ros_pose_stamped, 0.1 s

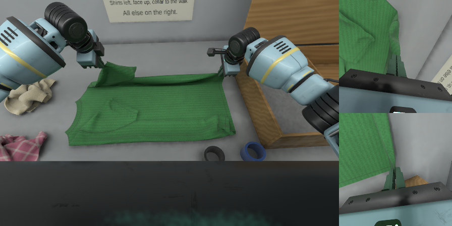R 672 -234 85, 34 3 -94, 94 6 34, 5. L 621 266 175, 36 3 -93, 93 6 36, 2. Base. Head 0 57. Camera 138 0 580, 54 0 -84, 0 -100 0
right_pose: {position: {x: 0.6717, y: -0.2335, z: 0.0845}, orientation: {x: 0.673, y: 0.719, z: 0.127, w: 0.115}}
right_gripper: {position: 0.0051}
left_pose: {position: {x: 0.6211, y: 0.2660, z: 0.1754}, orientation: {x: 0.673, y: 0.716, z: 0.135, w: 0.125}}
left_gripper: {position: 0.0016}
base: {forward: 0.0000, left: 0.0000, turn_left: 0.000}
head: {pan: -0.001, tilt: 0.999}

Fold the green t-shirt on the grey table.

right_pose: {position: {x: 0.6601, y: -0.2343, z: 0.0846}, orientation: {x: 0.671, y: 0.715, z: 0.147, w: 0.130}}
right_gripper: {position: 0.0067}
left_pose: {position: {x: 0.5876, y: 0.2644, z: 0.1696}, orientation: {x: 0.670, y: 0.712, z: 0.155, w: 0.140}}
left_gripper: {position: 0.0000}
base: {forward: 0.0001, left: 0.0001, turn_left: 0.000}
